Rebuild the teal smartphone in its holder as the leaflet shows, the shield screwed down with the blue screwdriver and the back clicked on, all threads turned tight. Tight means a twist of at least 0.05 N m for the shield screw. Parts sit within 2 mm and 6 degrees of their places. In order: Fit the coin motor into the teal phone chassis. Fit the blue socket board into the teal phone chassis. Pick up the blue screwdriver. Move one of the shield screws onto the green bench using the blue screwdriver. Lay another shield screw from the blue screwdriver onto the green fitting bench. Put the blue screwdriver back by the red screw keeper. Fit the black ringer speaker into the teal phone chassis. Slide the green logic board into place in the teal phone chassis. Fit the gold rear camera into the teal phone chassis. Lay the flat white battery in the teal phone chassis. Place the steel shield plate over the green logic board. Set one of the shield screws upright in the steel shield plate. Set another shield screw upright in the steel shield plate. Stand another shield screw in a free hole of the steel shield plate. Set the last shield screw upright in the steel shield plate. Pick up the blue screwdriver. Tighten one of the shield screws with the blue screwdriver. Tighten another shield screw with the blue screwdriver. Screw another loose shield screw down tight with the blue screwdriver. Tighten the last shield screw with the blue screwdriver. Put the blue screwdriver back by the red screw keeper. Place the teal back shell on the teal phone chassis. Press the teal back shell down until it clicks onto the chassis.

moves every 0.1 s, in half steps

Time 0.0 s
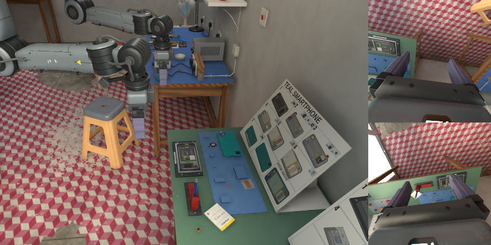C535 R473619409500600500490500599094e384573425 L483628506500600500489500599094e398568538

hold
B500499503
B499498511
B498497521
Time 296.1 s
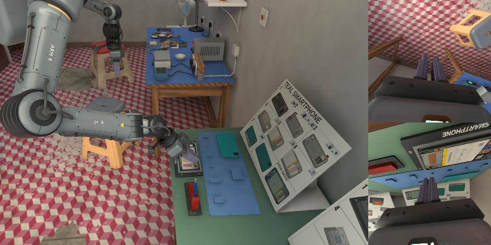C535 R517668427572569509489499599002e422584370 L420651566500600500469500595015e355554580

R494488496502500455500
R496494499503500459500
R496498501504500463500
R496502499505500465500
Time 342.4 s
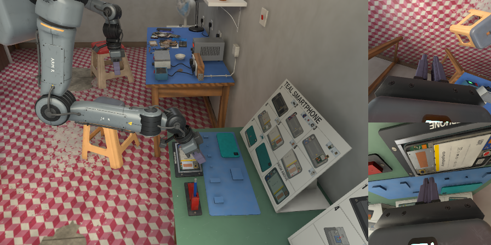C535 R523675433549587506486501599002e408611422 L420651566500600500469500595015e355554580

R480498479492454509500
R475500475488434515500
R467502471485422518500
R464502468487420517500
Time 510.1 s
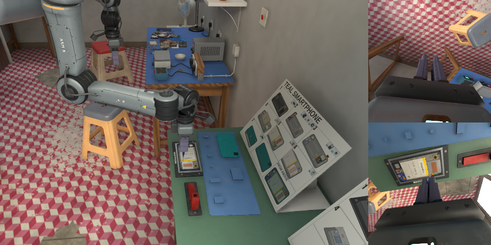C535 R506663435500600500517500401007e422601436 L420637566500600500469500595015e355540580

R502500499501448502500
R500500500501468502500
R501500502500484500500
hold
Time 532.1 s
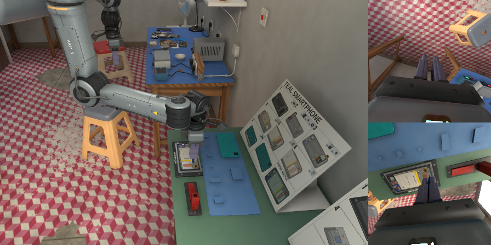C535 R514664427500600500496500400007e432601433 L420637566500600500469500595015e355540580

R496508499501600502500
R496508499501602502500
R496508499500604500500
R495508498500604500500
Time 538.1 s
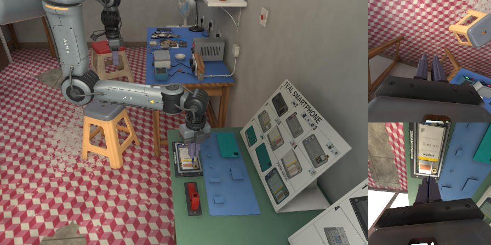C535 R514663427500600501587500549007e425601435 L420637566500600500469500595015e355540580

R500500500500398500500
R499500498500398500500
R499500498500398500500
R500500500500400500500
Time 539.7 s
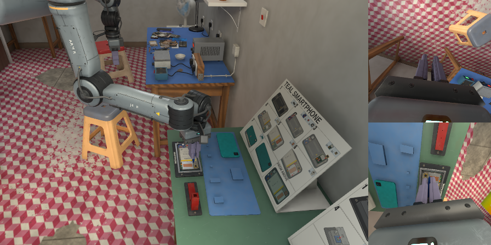C535 R515663427500600500413500450007e435600433 L420637566500600500469500595015e355540580

R501500502500398500500e500500500
R501500502500398500500e500500500
R500500500500398500500e501500497
R500500500500398500500e500500500
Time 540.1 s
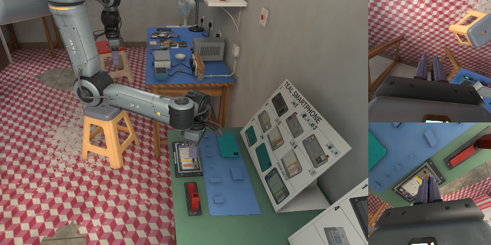C535 R515663427500600500474500403007e435600433 L420637566500600500469500595015e355540580

R501500502500398500500e500500500
R499500503500400500500e502500499
R500500500500412500500e504500499
R500500500500428500500
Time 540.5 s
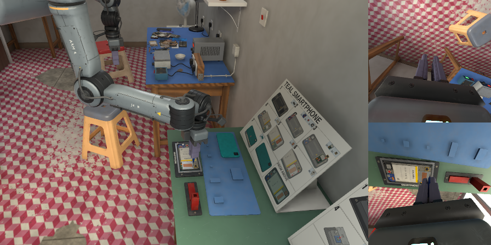C535 R515663427500600500543500410007e436601433 L420637566500600500469500595015e355540580

R500500500502448499500
R500500500500468500500
R500500500500486500500
R500500500500496500500
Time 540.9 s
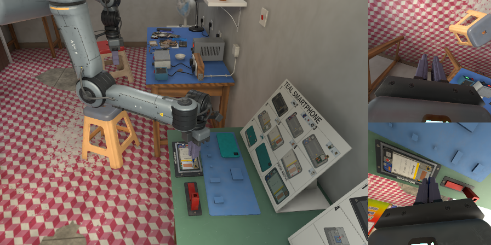C535 R515663427500600500561500421007e437600432 L420637566500600500469500595015e355540580

hold
hold
R500502500
R498504501
hold
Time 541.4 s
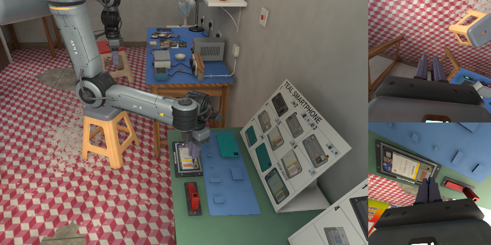C535 R514664427500600500561500421007e437600431 L420637566500600500469500595015e355540580

R500502500
hold
hold
R498504501
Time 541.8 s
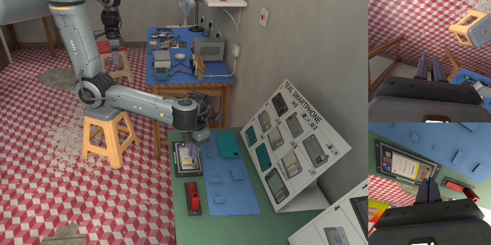C535 R514664427500600500561500421007e437600430 L420637566500600500469500595015e355540580

hold
R496506499500510500500e487500498
R496508499500524500500
R496508499500540500500
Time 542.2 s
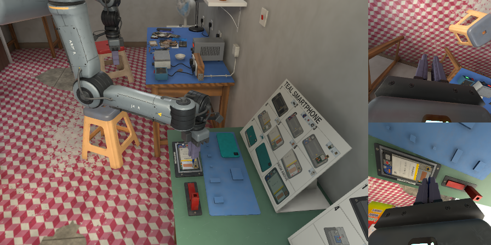C535 R514664427501600500554500416007e435600431 L420637566500600500469500595015e355540580

R496508499501556502500
R496508499501570502500
R496508499500582500500
R496508499500594500500
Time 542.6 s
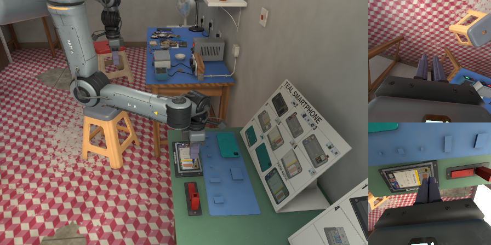C535 R515664427500600500506500400007e432601433 L420637566500600500469500595015e355540580

R496508499501600502500
R494508500501602502500
R494508500501604502500
R493508498501604502500
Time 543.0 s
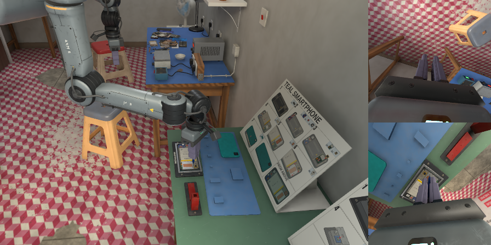C535 R515664427500600500434500425007e428601435 L420637566500600500469500595015e355540580

R494508500501604502500
R494508500501604502500
R494508500501604502500
R494508500501604502500
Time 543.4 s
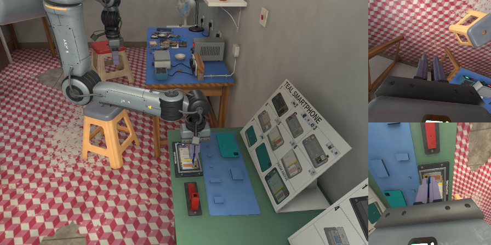C535 R514664426500600500400500494007e425601435 L420637566500600500469500595015e355540580

R492508501500602500500
R492508501500604500500
R494508502501604502500
R494508502501604504500
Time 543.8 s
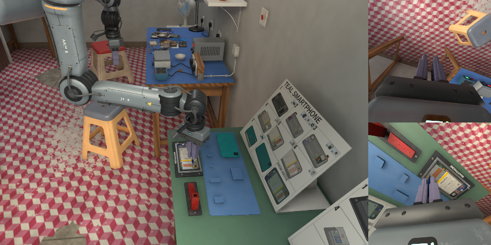C535 R514664427501600499425501566007e423601435 L420637566500600500469500595015e355540580

R494508502503604501500
R494508502502604499500
R494508502501602502500
R496508501501604502500
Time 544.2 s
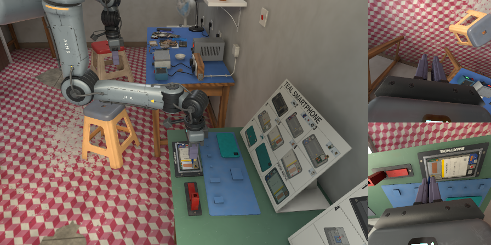C535 R514664427501600500494500600007e425601435 L420637566500600500469500595015e355540580

R496508501501604502500e522500507
R496508501501604502500e525500511
R496508501500604500500e523500511
R496508501500604500500
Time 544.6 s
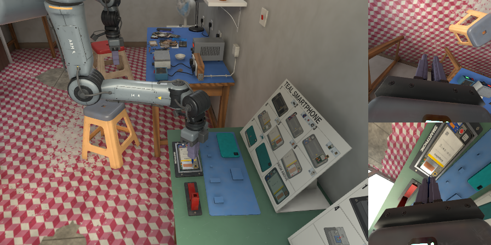C535 R514664427500600500567500575007e429601435 L420637566500600500469500595015e355540580

R496508501500604500500
R498508501502604499500
R496508501500602500500e518498521
R498508501500602500500e507500514
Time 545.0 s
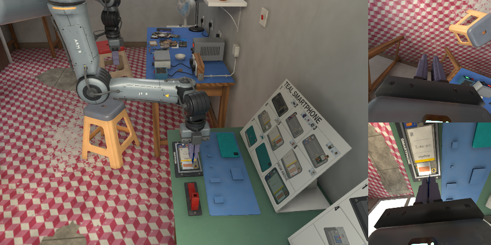C535 R514664427500600500600500506007e435600437 L420637566500600500469500595015e355540580

R497508499500604500500e501500515
R497508499500604500500e500500513
R497508499500604500500e499500511
R496508499498604501500e498500507
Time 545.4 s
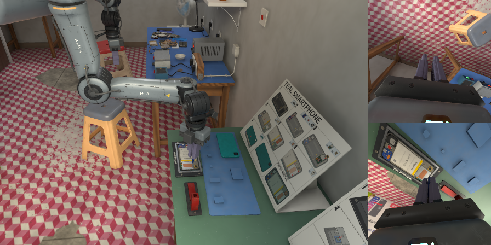C535 R514664427500600500575500434007e435600437 L420637566500600500469500595015e355540580

R496508499498604501500e499500509
R495508498501604502500e500500506
R495508498501602502500e499500504
R495508498499590503500e499500504
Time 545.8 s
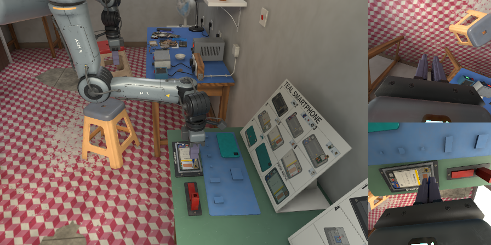C535 R515664427501600501506501400007e435600438 L420637566500600500469500595015e355540580

R494508500499572503500e503500501
R493508498499552503500e503502503
R494508500499534503500e503500503
R494508500501518502500e502500506
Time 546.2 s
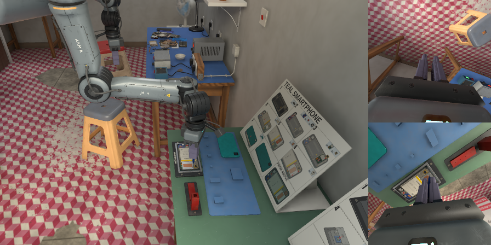C535 R515664427501600500465500406007e436600439 L420637566500600500469500595015e355540580

hold
hold
hold
R497504499
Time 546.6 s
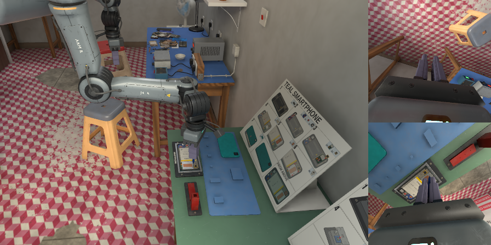C535 R515664427501600500463501407007e436600439 L420637566500600500469500595015e355540580

R499500498
R500498500e497500484
R500494500e491500486
R500496500500490500500
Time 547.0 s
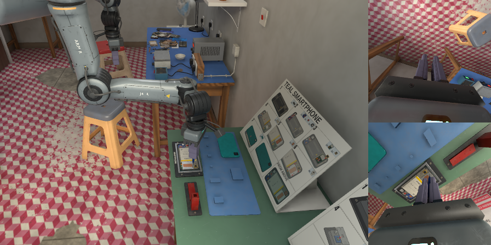C535 R514663427500600500463500407007e435601436 L420637566500600500469500595015e355540580

R502498499500476500500
R501500502500460500500
R500500500500446500500
R498500501500430500500
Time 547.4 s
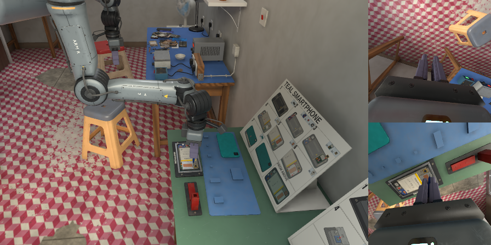C535 R515663427499600500491500400007e433601435 L420637566500600500469500595015e355540580

R500500500501418497500
R501500502501408497500
R499500504500402500500
R500500500500400500500
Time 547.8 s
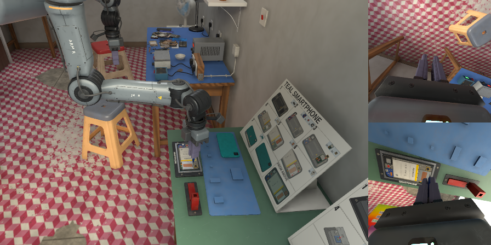C535 R515663427500600500557500418007e429601435 L420637566500600500469500595015e355540580

R500500500500400500500
R498500501500398500500
R498500501502398499500
R498500501502400499500
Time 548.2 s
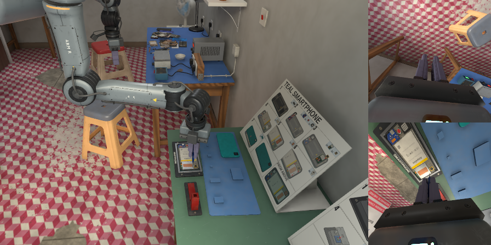C535 R514663427500600500598500483007e426601435 L420637566500600500469500595015e355540580

R498500501500398500500
R499500498500398500500
R499500498500400500500
R500500500500400500500
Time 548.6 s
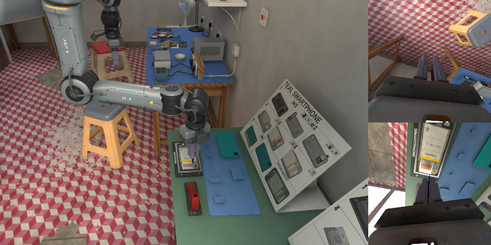C535 R514663427500600500582500557007e424601435 L420637566500600500469500595015e355540580

R499500498500398500500
R500500500502398499500
R500500500502398499500
R499500498500398500500
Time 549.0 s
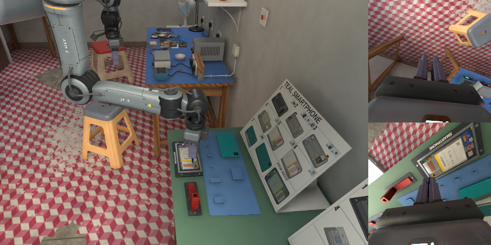C535 R514663427500600501517499599007e425601436 L420637566500600500469500595015e355540580

R501498497500398500500
R502498499500400500500
R500500500500400500500
R499502498500398500500
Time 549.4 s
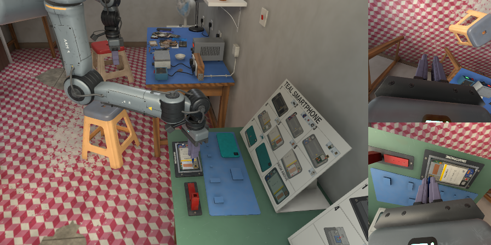C535 R514663427500600500442500582007e427601436 L420637566500600500469500595015e355540580

R501500497500398500500
R502500499500398500500
R503500501500398500500e533498491
R501500502500400500500
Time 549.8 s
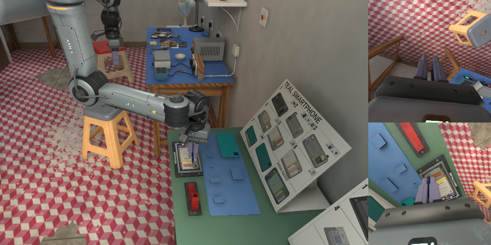C535 R514663427500600500401500516007e432601434 L420637566500600500469500595015e355540580

R502500499501400502500e518500498
R500500500501398502500e507500502
R501500502500398500500e502500499
R502500499499398498500e499500498
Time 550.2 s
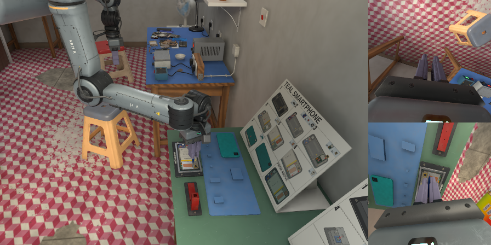C535 R514663427500600500418500442007e435600433 L420637566500600500469500595015e355540580

R500500500500398500500e500500500
R501500502500398500500e500500500
R501500502500398500500e502500499
R500500500500398500500e502500499
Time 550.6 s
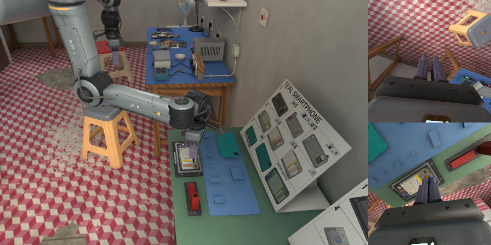C535 R515663427500600500483500401007e435601433 L420637566500600500469500595015e355540580

R501500502500400500500e502498499
R501500502500412500500
R498500501500428500500e506498498
R500500500502448499500
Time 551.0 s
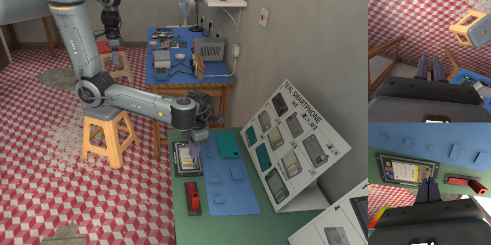C535 R515663427500600499549500413007e436600432 L420637566500600500469500595015e355540580

R499500503502468499500
R502498499500484500500
hold
R500500500
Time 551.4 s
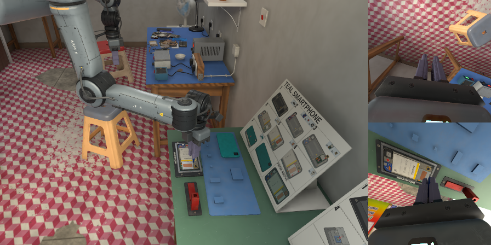C535 R515663427500600500561500421007e437600432 L420637566500600500469500595015e355540580

hold
hold
R500502500
R498506501
R497506499
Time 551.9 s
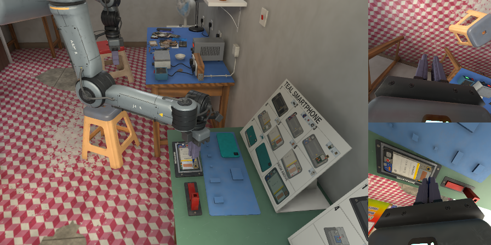C535 R514664427500600500561500421007e437600431 L420637566500600500469500595015e355540580

hold
R500502500
hold
R498504501
R496506501
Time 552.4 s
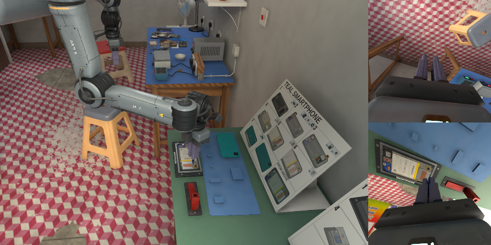C535 R514664427500600500561500421007e437600431 L420637566500600500469500595015e355540580

R496508501500512500500
R496510499500524500500
R496510499500540500500
R496510499500556500500
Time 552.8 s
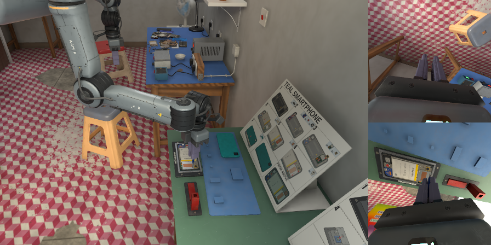C535 R514664427500600500546500411007e435600431 L420637566500600500469500595015e355540580

R496510499500570500500
R496510499500582500500
R496510499501594502500
R495510498501602502500
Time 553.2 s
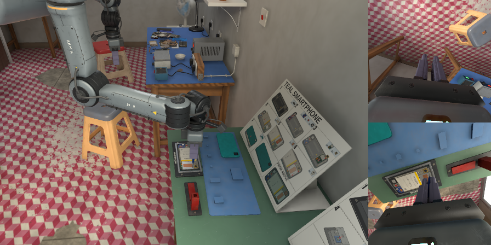C535 R514664427500600500487500401007e431601434 L420637566500600500469500595015e355540580

R493510498500604500500
R493510498500604500500
R493510498501602502500
R493510498501604502500
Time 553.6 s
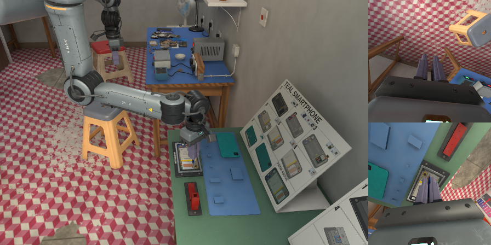C535 R514664427501600500421501439007e427601435 L420637566500600500469500595015e355540580

R493510498499604503500
R493510498499604503500
R493510498501604502500
R491510499501604502500
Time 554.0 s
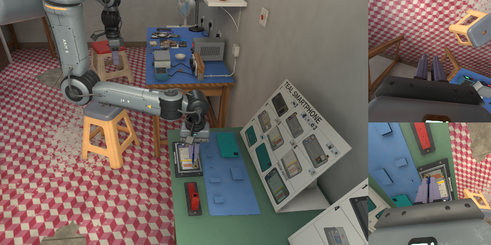C535 R514664427501600500401501513007e424601436 L420637566500600500469500595015e355540580

R491510499501604502500
R492510501501604502500
R492510501501604502500
R492510501501604504500
